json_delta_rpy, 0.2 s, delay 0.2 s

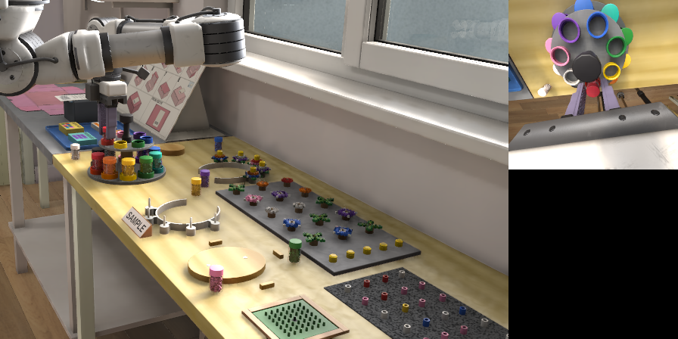R 431 265 105, -1 0 -100, 30 -95 0, 28. Base. Camera 256 -1178 488, 33 89 -31, 94 -33 5

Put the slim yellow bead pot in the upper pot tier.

{"arm": {"position": {"x": 1.2, "y": -0.6, "z": 28.7}, "rotation": {"roll": 0.1, "pitch": 0.1, "yaw": 5.9}, "grip": 0.33}}
